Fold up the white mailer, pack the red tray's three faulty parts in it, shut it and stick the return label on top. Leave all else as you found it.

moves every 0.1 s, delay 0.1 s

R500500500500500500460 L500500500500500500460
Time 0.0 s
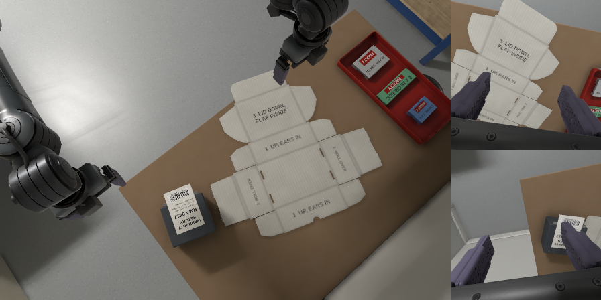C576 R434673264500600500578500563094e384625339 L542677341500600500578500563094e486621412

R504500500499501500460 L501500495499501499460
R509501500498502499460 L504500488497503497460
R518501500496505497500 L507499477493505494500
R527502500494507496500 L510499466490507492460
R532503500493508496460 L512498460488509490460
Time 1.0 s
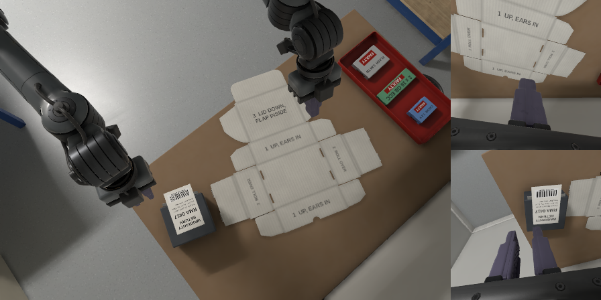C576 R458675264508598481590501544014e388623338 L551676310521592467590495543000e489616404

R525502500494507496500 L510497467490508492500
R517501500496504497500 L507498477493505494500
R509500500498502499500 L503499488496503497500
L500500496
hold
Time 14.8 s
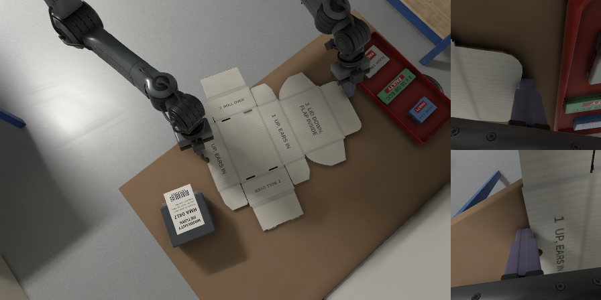C576 R481735305506598480594501534000e407679373 L598733348528590467593483534000e526669435

R506499534501513499500 L513499477497516490500
R510499538501513499500 L513499480500515492500
R511498538500512499500 L513499484502513494500
R504493523 L509495491
R497489504499500499500 L502491500501501500500
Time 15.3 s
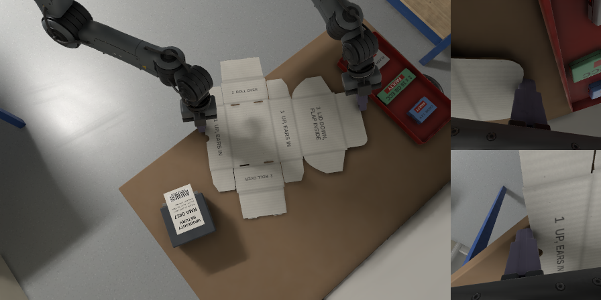C576 R483735324501598479599502510000e401679373 L607732337534584457594468511000e535662429

R496488492499493500500 L488489505500494502500
R500489486498488501500 L475491508499488504500e474520512
R505493483497486501500 L465495510499485505500
R507497480497484502500 L460498510499484505500
R509499480497483502500 L460500510499483504500
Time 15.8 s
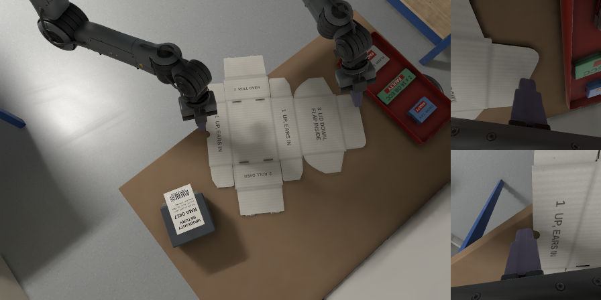C576 R484729320503597476597503524000e400679371 L598728339535585462593472523000e527668434

R509499480497484502500 L459501510499483504500
R508499480497484502500 L459501511499483505500
R508499480496483502500 L459501511499483505500
R508499481496483502500 L459500511500483505500
R508499480497484502500 L459500511500483505500
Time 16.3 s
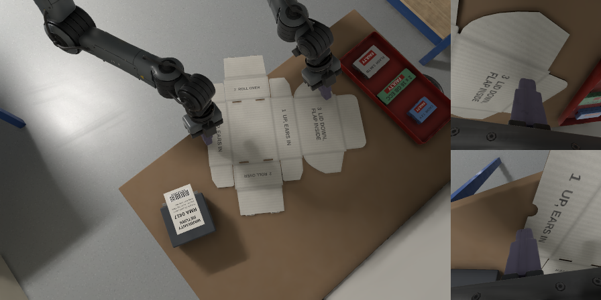C576 R488729309508596472584509553000e405678368 L575728345538588471583481553000e516675441

R509499480497484502500 L459501510499483505500
R509499480496483502500 L459501511499483505500
R508499481496483502500 L459501511500483505500
R508499481497484502500 L459501511500483505500
R509498480497484502500 L459500510499483505500
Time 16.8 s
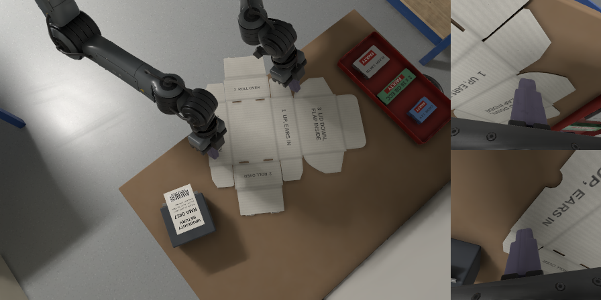C576 R493728298513594469563517576000e409676363 L552728351537591482563489577000e513676444

R509498480497483502500 L459499510499483505500
R508499481497483502500 L459500510500483505500e518493492
R509499481497484502500 L460500510500483505500e522492495
R509499482497484502500 L460500511500483505500e517493496
R508499481496483502500 L459500511500483505500e510496496
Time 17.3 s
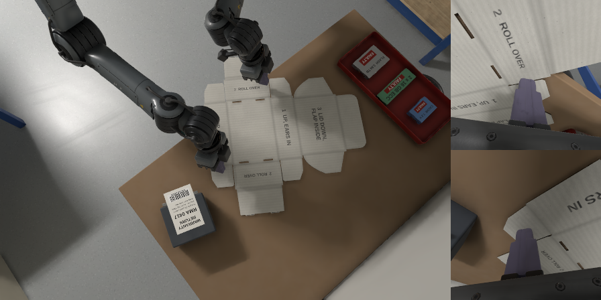C576 R498728287519593469535523591000e414673356 L529728357532594492536496593000e520673441

R507499480496483502500 L458500511500483505500e504498496
R508499481497484502500 L459500510499483505500e498500496
R509498482497484502500 L460500509499484505500e494500495
R507499484497486501500 L464499508499486505500e492500495
R504499490498492501500 L478499505500491503500e495500498
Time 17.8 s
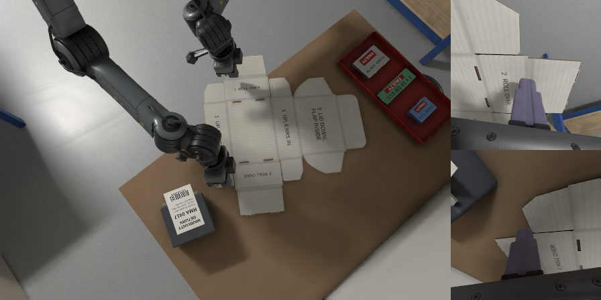C576 R502727277525592470504530595000e418667347 L506728363525597499505499600000e522672439

R501500497 L493500502
hold
hold
hold
hold
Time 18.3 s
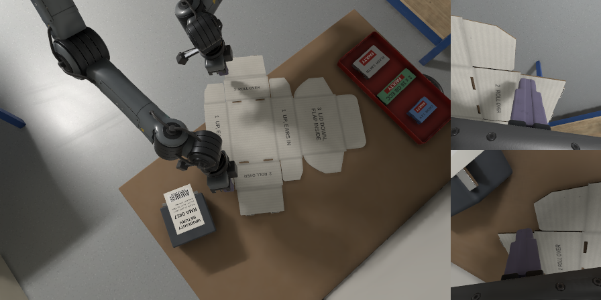C576 R503727274526592470497532595000e419665344 L500728364522597501497499600000e520672438

hold
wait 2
R501500497500497500500 L494500501500498501500
R502500495500495500500 L489500503499496501500
R501499495 L491500502
L497500501500498500500
